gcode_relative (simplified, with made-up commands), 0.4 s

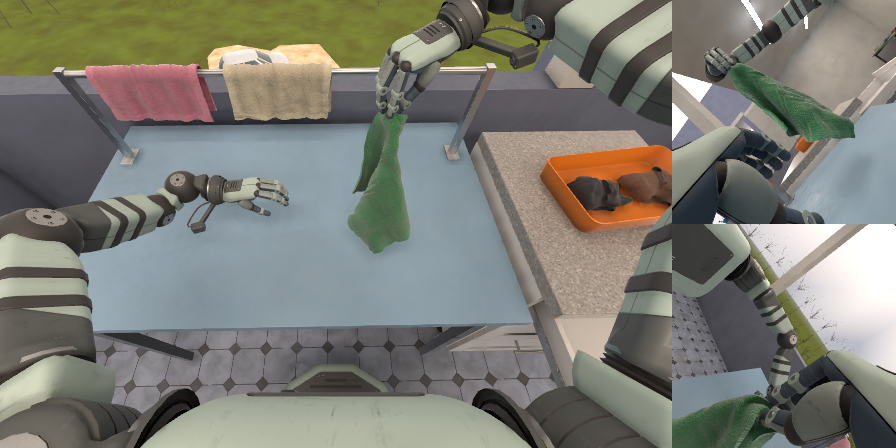R 495 -83 1214, -13 33 -93, -43 83 36, 2, tips 13 29 105, 18 43 106, 2 43 108, -10 39 103. L 514 144 938, 1 -69 -72, 0 72 -69, 56, tips 12 -5 105, 18 -74 105, 4 -74 105, -11 -73 102. Base. Head 0 57. Camera 125 1 1475, 54 0 -84, 0 -100 0

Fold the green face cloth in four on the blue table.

T1 G91 G1 X0.0 Y0.0 Z0.0 A0.0 B0.0 C0.0 S0.0
